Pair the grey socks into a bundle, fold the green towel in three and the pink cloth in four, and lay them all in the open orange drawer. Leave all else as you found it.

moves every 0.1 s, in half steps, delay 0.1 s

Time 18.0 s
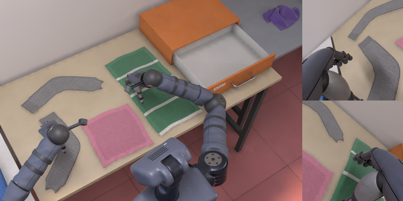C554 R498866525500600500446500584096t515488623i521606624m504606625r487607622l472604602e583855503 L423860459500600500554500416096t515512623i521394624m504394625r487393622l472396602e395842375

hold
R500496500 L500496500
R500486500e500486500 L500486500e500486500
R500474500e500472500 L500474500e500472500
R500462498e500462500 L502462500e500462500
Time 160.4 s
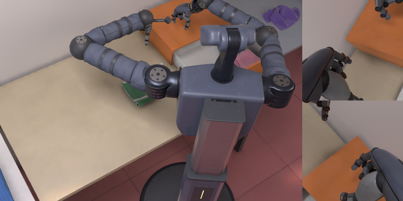C554 R549853618500600499423500564034t515513625i515581626m506543574r490540567l479539560e636814560 L508853597500600499505499400062t515506625i515401626m506456574r490460566l478461559e444801521

B448499531
B458499524
B471500518
R503504506 B486500509
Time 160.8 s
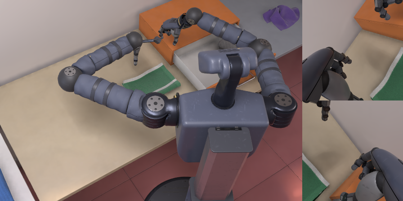C554 R535852591500600500417500556034t515513625i515581626m506543574r490540567l479539560e626814543 L496852566500600501514501401062t515506625i515401626m506456574r490460566l478461559e440801486

hold
hold
hold
hold
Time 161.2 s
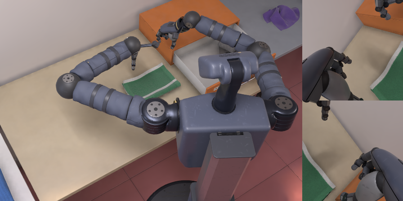C554 R533853587500600500417500555034t515513625i515581626m506543574r490540567l479539560e625815541 L494852562500600500515500401062t515506625i515401626m506456574r490460566l478461559e439801481

hold
hold
hold
hold
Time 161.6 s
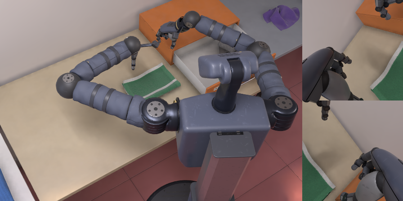C554 R533853587500600500416500555034t515513625i515581626m506543574r490540567l479539560e625815541 L494852562500600500516500401062t515506625i515401626m506456574r490460566l478461559e439801481

R500528500 L500528500t500494500i500504500
R498556500 L500558500t500489500i500509500
R496584500 L498584500502500500500t500489500i500510500
R496600502500498502500 L498600502t500490499i500509499
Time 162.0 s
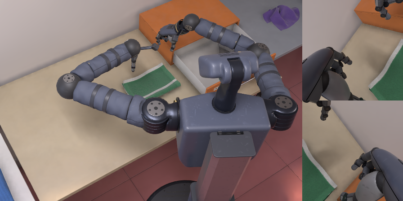C554 R533859587500600500416500555034t515513625i515581626m506543574r490540567l479539560e625818540 L494858562500600500516500401054t515500625i515406626m506456574r490460566l478461559e439803481

R498608502 L498608502t500492500i500509500
R498604500502500502500e493548487 L500606502t500494500i500505500m500500499r500500499e508528519
R498594500e491540487 L500596500t500498500i500502500m499500500r499500500
R500580500 L500580498t500494500i500507500m500500499r500500499
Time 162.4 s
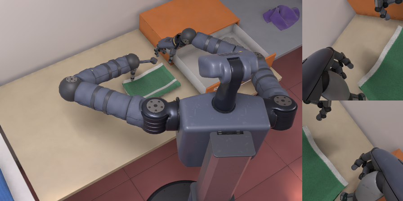C554 R532881588499600500416499554034t515513625i515581626m506543574r490540567l479539560e623829538 L493881563500600501516501401037t515489624i515417626m506456574r490460566l478461559e440810484

R500562500 L500564498t501484498i501517498m500500497r500500497l501499498
R500546498 L500546500t500498500i500503500m501500500r500500501l501500500
R500524498 L500524500502500502500t500505500i500494500
Lm500500502r500500502
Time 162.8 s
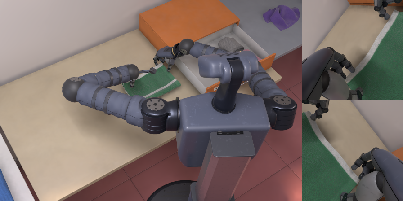C554 R531895588499600501416498554034t515513625i515581626m506543574r490540567l479539560e621836535 L493895563500600501516501401021t515479624i516428625m506456572r490460564l479460558e442815487

hold
hold
hold
hold
R500518502500498500500 L500516500500498500500
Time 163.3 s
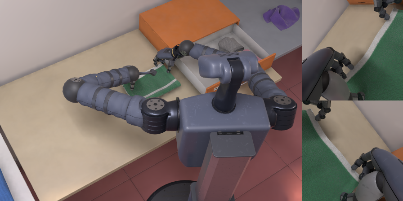C554 R531896588499600501416498554034t515513625i515581626m506543574r490540567l479539560e621836535 L493896563499600502515502401035t515487624i515419625m506456574r490460566l479461559e442816487

R498534502 L500532500
R498532500 L500532500
R498518500 L500520500
L500510498
